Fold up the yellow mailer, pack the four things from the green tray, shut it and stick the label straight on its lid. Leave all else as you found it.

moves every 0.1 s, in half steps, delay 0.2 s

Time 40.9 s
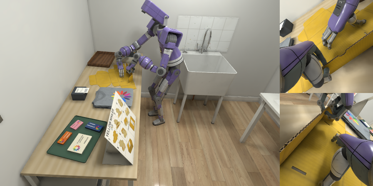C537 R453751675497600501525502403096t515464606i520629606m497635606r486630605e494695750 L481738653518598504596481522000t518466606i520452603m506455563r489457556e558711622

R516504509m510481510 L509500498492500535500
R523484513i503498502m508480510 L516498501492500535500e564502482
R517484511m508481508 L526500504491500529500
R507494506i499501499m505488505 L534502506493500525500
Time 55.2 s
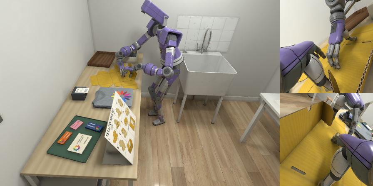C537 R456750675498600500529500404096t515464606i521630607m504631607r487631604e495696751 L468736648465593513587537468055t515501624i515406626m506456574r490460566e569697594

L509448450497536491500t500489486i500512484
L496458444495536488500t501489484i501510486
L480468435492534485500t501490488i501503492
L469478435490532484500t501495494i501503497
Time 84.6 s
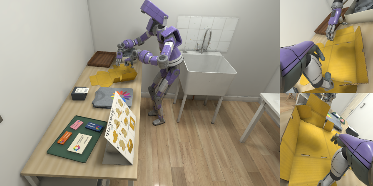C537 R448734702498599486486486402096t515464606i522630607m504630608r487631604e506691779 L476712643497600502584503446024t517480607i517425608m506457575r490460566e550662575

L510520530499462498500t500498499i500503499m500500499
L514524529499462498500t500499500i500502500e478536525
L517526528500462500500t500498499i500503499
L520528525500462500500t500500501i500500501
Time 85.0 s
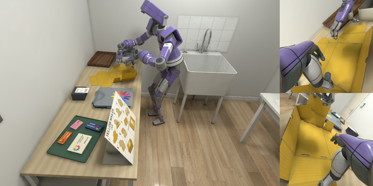C537 R449734701498599486486486402096t515464606i522630607m504630608r487631604e506691779 L478716650498600501595502470022t517479606i517427607m506457574r490460566e546670580

L524528524501462498500t500499500i500502500
L524528524499460498500i500500501m500500501
L522528523499462498500
L522530523499462498500
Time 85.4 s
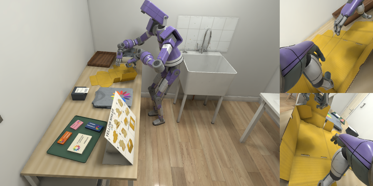C537 R449734701498599486486486402096t515464606i522630607m504630608r487631604e506691779 L483722655499600501600501498021t517478606i517429607m506457574r490460566e543679586

L522530523499462498500e485542544
L524530524498464499500t500499501i500501500
L521534519496472507500t500498500i500503499m500500499
L519542514495480517500i500502500
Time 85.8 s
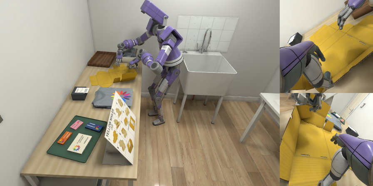C537 R448734702498599486486486402096t515464606i522630607m504630608r487631604e506691779 L487728660500600500597500525020t517478606i517428608m506457575r490460566e541688596

L514548508493490525500t500498499i500502499
L513548506489496528500t501495498i501505498m500500498r500500498
L504530501493500517500t501497500i501505500m500500501r500500501
L496510499499500502500t501495501r500500501
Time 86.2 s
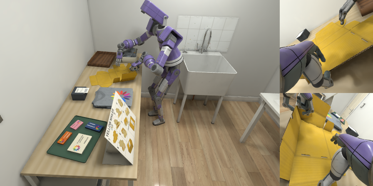C537 R449734701498599486486486402096t515464606i522630607m504630608r487631604e506691779 L490737661484599495593517533016t517475605i517432607m506457573r490460565e545695601

L490498497502500492500t500496501i500503501e489490495
L490496497503500490500t500498501i500504501e485488494
L490496497503500490500t500498500i500505500
L492496498505500491500t500498500i500505500
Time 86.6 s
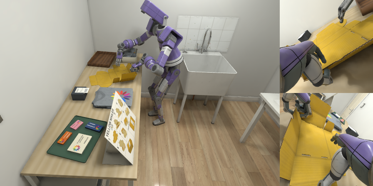C537 R448734701498599486486486402096t515464606i522630607m504630608r487631604e506691779 L489738661486599495593515533008t517470606i518437608m506457575r490460566e544695600

L494496498t500497500i501505500
Lt500496500
Lt500496500
Lt500496500i500504500
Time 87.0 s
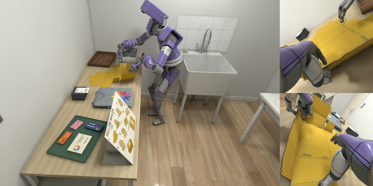C537 R449734701498599486486486402096t515464606i522630607m504630608r487631604e506691779 L488737661490599497594510534003t517468607i519443608m506457575r490460566e543694600

Lt500497500i500505500
Lt500497500i500505500
Lt500501499i500501499
Lt501496496i501505496m500500498r500500498
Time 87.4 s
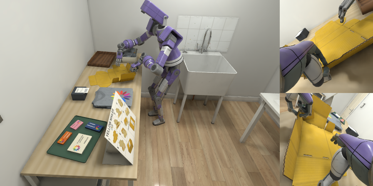C537 R449734701498599486486486402096t515464606i522630607m504630608r487631604e506691779 L488737661490599497594511534000t517465608i519446609m507457575r490460566e543694600

Lt501491494i502509494m500500497r500500497
L502500499t501488493i502511493m500500497
L512500495500504500500i502510494m500500497r500500497
L523500492501506498500t502488494i502510494m500500497r500500497
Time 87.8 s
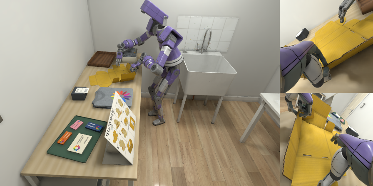C537 R448734702498599486486486402096t515464606i522630607m504630608r487631604e506691779 L488737661490599497594511534000t518464606i520448607m507457572r490460564e544694600

L528502492501506498500t501488494m500500497
L528502492500506500500m500500497r500500497
L518502495m500500497
hold
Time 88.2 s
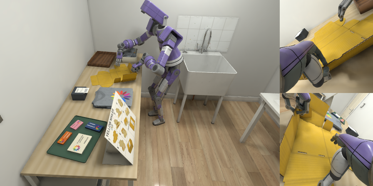C537 R449734702498599486486486402096t515464606i522630607m504630608r487631604e506691779 L493737659489599497595511529000t518464606i519448607m507457568r490460560e547693596

Lm500500497r500499497
hold
hold
Lm500499498r500499499 B500502498
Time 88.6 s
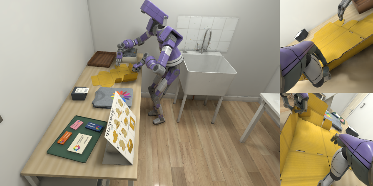C537 R449734702498599486486486402096t515464606i522630607m504630608r487631604e506691779 L494737659489599497595511529000t518464606i519448607m507456565r490459557e548693596

B501506495
L500502500501500498500 B501512490
B502517486
B503522483
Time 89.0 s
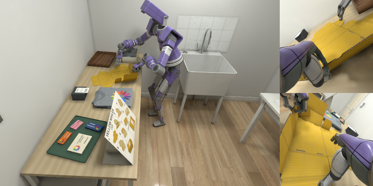C537 R449734701498599486484486402096t515464606i522630607m504630608r487631604e508691778 L494737658490599497596511527000t518463606i519448607m507455563r490458556e547693594

B503526480
B503529476
B504532473
B505534472
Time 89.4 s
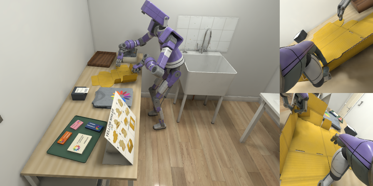C537 R451734698497599486479486403096t515464606i522630607m504630608r487631604e515691771 L493737652490599498597510522000t518463606i519448607m507455563r490458556e543693585

B505537470
B505539469
B505540468
B505538469
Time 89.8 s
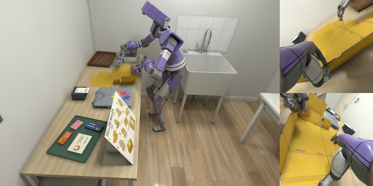C537 R454734693496599487470486406096t515464606i522630607m504630608r487631604e523691761 L492737644490599499599510513000t518463606i519448606m507455563r490458556e536693573

B505538469
B505537470
B505535471
B504531474
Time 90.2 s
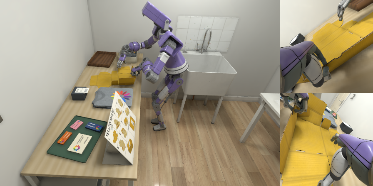C537 R457734688494599487462486409096t515464606i522630607m504630608r487631604e532691749 L490737636490599500599510505000t518463606i519448606m507455563r490458556e527693561

B504528477
B503525480
B503521483
B502516487
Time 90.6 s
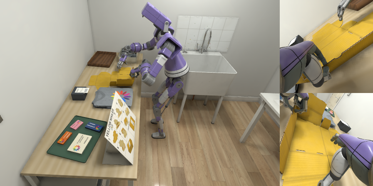C537 R458734684494599488456486411096t515464606i522630607m504630608r487631604e537691740 L488737630490599501599510498000t518463606i519448606m507455563r490458556e520693553

B501511491
B500506495
hold
hold
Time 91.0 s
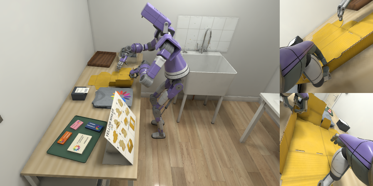C537 R459734682493599488453486413096t515464606i522630607m504630608r487631604e540691736 L487737627490599501599510495000t518463606i519448606m507455563r490458556e517693549

hold
L500500500500500500500t501494497i501505498
Lt500499500i500501500
Lt500501500i500499500
Lt500502500i500498500
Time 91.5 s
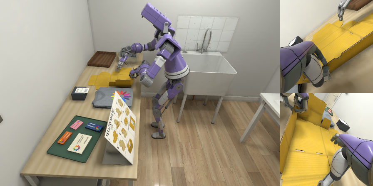C537 R459734682493599488453486413096t515464606i522630607m504630608r487631604e540691736 L487736627489599501599511495000t518464606i519447607m507455563r490458556e517693549

Lt500503500i500497500
Lt500502500
hold
hold
Lt500505501i499493500m500501503r500501502
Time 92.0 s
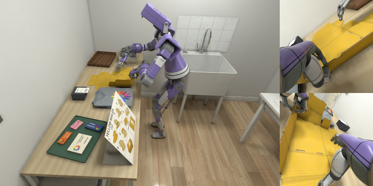C537 R459734682493599488453486413096t515464606i522630607m504630608r487631604e540691736 L487737627490599501599511495001t518466606i519445607m507455563r490458556e517693549

Li499492500m500501506r500501505
Lm500502507r500502506
Lt499500500i499497501m500500506r500501506
L498486500500498496500t499504500i499494501m499500505r500501505
L498462500499492488500t498510500i498489500
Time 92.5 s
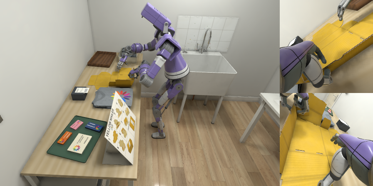C537 R459734682493599488453486413096t515464606i522630607m504630608r487631604e540691736 L487737627489599501599511495009t518471607i518437607m507457570r490460562e517693549

L494450500499498486500t499506501i499495500m500500503r500500502
L488460501497516490500t499507500i499493500
L482472501498530494500t500503499i500497500
L480476503500534496500t499507502i499492502e480460471
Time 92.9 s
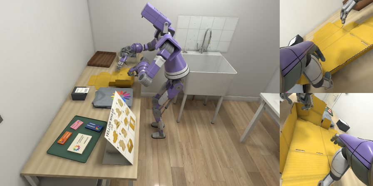C537 R459734682493599488453486413096t515464606i522630607m504630608r487631604e540691736 L486729627497600500600503493021t516479607i517428608m506457574r490460566e513690549

L480476505500536498500t500503500i500497500e482458471
L478478505500536498500t499506505i499494505e487460473
L478478503500536498500t499503502i499497502e489460475
L478478503500536498500t499506507i499494507
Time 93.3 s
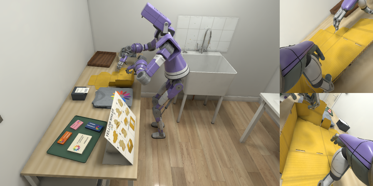C537 R459734682493599488453486413096t515464606i522630607m504630608r487631604e540691736 L482724628499600500595501468030t516485608i516422609m507457574r490460566e510682544

L484482503500528498500
hold
L498498502
hold
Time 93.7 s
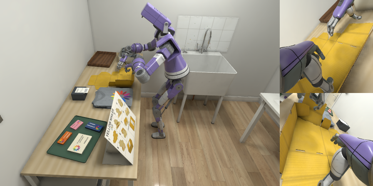C537 R459734682493599488453486413096t515464606i522630607m504630608r487631604e540691736 L479720628500600499587500451039t515491615i515416616m507457574r490460566e508676541

hold
hold
hold
L498498498
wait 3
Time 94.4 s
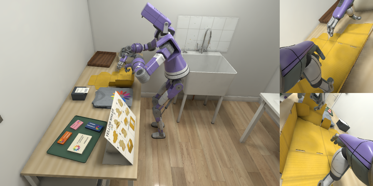C537 R459734682493599488453486413096t515464606i522630607m504630608r487631604e540691736 L478720628500600500587500451039t515491615i515416616m507457574r490460566e508676541

Li500499501
Lt501505504i501494505m499499511r500501505
Lt501512508i503486508m498485534r499498527
Lt497517507i505484507m498463547r498471551
Lt500516503i505487502m498443537r497443549
Lt502508501m500457517r499442527
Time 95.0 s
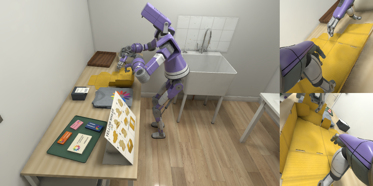C537 R459734682493599488453486413096t515464606i522630607m504630608r487631604e540691736 L478720628500600500587500451065t515502623i518401625m505444609r489458595e508676541

Lt501504500m500475502r500466506
Li501497499m500488499r500484498
Lt499501500r500490498
Rt500500501i499499501m500499500
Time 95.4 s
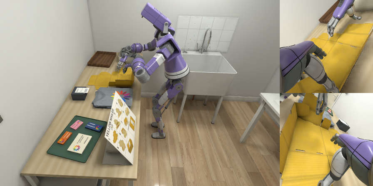C537 R459734682493599488453486413096t515464606i522630607m504630608r487631604e540691736 L478720628500600500587500451096t515511623i521398625m504396625r488399622e508676541

Rt500504506i497494507m499480506r500491505
Rt503511511i496485513m500445502r499456511 Li500497499r500499500
Rt500519514i495479514m501423478r501419488
Rt502519511i496481510m503438462r502424465
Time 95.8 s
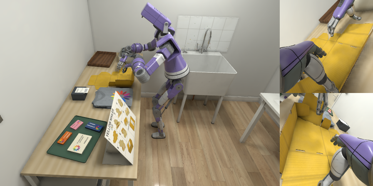C537 R459734682493599488453486413096t515468612i519625613m504606614r487616611e540691736 L478720628500600500587500451096t515512623i521397625m504394625r488393621e508676541

Rm502469468r504456456
Rt499506503m501492485r502488473
Rm500498494
Rr500500494
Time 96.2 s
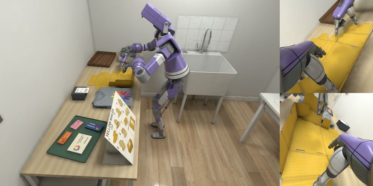C537 R459734682493599488453486413074t517487623i515606623m506544578r490540572e540691736 L478720628500600500587500451096t515512623i521394624m504394625r488393621e508676541

hold
hold
hold
hold
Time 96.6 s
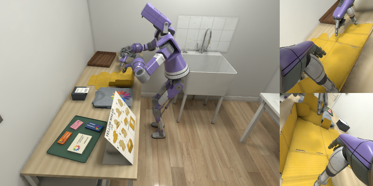C537 R459734682493599488453486413073t515487623i515606623m506544575r490540566e540691736 L478720628500600500587500451096t515512623i521394624m504394625r488393621e508676541

R522502505496512502500t500503501i500497501 L486508497498516498500t500499500i500501500m500501500r500502500
R547502511492524506500t500505501i500494502 L470514492498530496500t500497501i500503501m500503500r500503500
R561502515490530509500t500505502i500491503m500500499 L461518488496534496500t500498501
R559500513490532509500t500510503i500486503m500500497r500500498 L461516490496534496500t500497501i500501500m500503500r500503500
R559500513490532507500t500503500i500497500m501500500r501500500 L459518490496536496500
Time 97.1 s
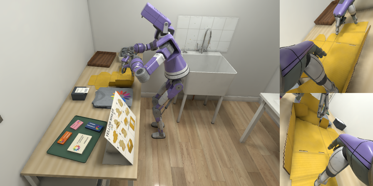C537 R466734684488598485443481420065t515492624i515601625m506544574r490540566e551690740 L474722627502600498578497438096t515510624i521399626m504396625r488396621e507673538

R557500511490530507500t500507501i500497500m500500499r500500499 L459518490498536496500t500498500m500503500r500503500
R554502507490530509500t500497499i500505499m500500502r500500501 L465522490498532496500t500496501i500496499m500501500
R550504497490530509500t500500499i500500499m500500501 L470532492498528496500t500489502i500499500m500504500
R537506476492528508500 L480560495498518498500t500499500i500497499m500501500e493508514
